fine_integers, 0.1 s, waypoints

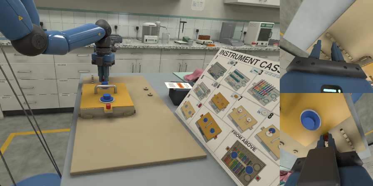R 438 137 68, 1 1 -100, -89 46 0, 15. L 444 339 70, 1 0 -100, 58 -82 0, 35. Base. Camera 395 -731 355, 23 90 -38, 97 -23 6
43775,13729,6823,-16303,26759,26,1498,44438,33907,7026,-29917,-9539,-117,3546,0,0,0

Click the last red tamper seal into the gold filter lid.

43798,13727,6942,-16231,26890,-45,0,44615,34005,6855,-29923,-9540,-77,3546,82,-7,-1
